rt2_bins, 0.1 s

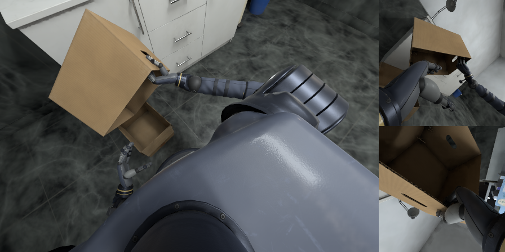R 539 -182 714, 74 14 66, 17 91 -39, 0, tips 15 37 124, 21 48 125, 5 50 123, -12 51 122, -27 49 109. L 291 75 551, 9 -99 8, -96 -11 -24, 96, tips 15 12 123, 21 -106 124, 4 -106 125, -13 -107 122, -28 -104 102. Camera 93 -36 1097, 28 -23 -93, -64 -77 0

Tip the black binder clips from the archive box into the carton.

0 125 128 128 128 122 129 255 128 128 128 128 128 128 128 128 128 128 128 128 128 128 128 128 128 128 128 128 128 0 128 128 128 128 128 128 128 128 128 128 128 128 128 128 128
